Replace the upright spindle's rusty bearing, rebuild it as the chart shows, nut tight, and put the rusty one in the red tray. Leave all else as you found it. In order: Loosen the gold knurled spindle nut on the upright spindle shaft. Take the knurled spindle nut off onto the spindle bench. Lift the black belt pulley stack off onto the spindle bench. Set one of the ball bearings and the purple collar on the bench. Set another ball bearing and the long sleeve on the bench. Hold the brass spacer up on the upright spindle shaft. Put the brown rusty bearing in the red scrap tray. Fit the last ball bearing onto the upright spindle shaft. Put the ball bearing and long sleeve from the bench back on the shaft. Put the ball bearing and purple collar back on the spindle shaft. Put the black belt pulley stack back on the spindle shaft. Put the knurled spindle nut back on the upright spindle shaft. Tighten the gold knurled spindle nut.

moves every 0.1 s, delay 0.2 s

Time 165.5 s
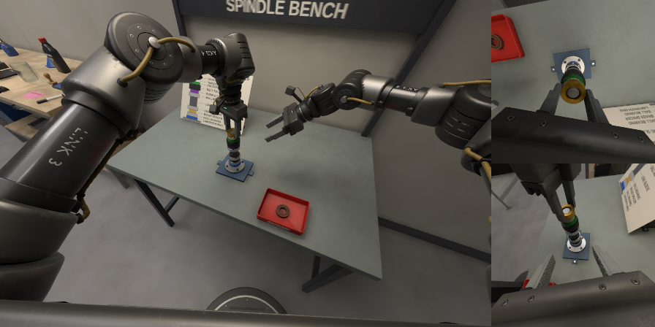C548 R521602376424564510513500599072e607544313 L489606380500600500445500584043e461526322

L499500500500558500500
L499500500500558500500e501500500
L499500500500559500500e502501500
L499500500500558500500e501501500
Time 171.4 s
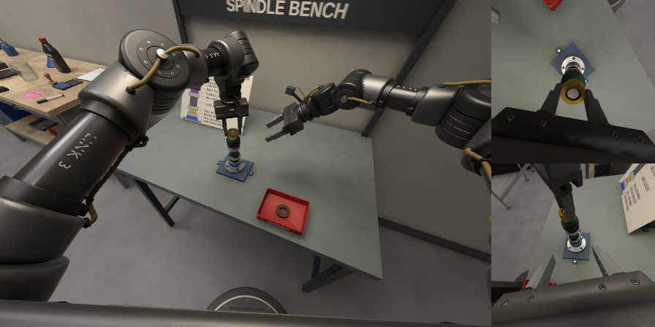C548 R521602376424564510513500599072e608544314 L489606380500600500400500498042e462529323

L500500500500558500500
L500500500500558500500e500499500
L500500500500558500500e501501500
L500500500500558500500e501501500
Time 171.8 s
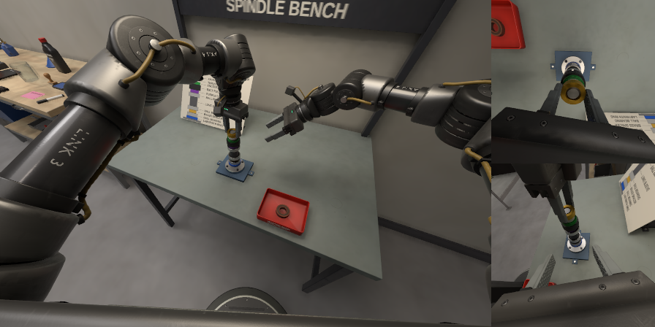C548 R521602376424564510513500599072e607545314 L489607380500600500425500566042e461527322

L500500500500558500500e501500500
L500500500500558500500e501500500
L500500500500559500500e501500500
L500500500500559500500e501500500
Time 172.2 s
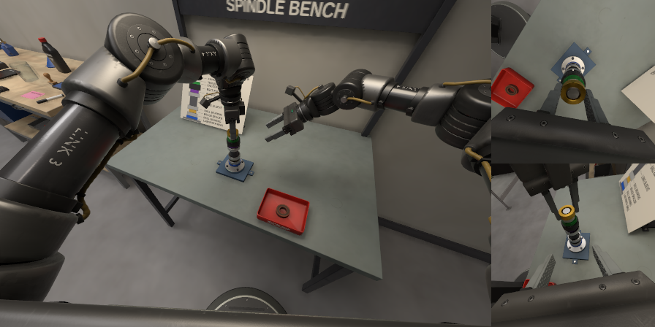C548 R521602376424564510513500599072e607544314 L489607380500600500509500600042e461527322

L500500500500558500500e501500500
L500500500500559500500e502501500
L500500500500559500500e502501500
L500500500500558500500e501500500
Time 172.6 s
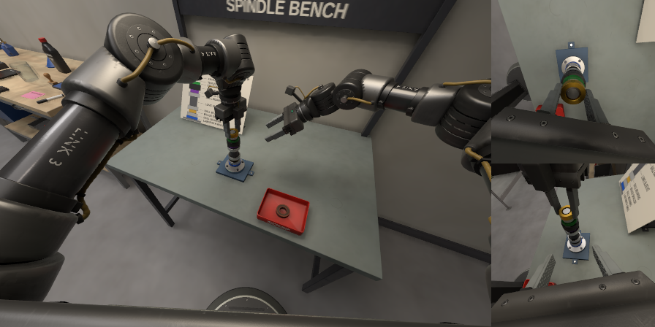C548 R521602376424564510513500599072e607544314 L489607380500600500574500568042e461527322

L500500500500558500500e501500500
L500500501500558500500e502498499
L500500501500558500500e501498499
L500500501500559500500e500501500
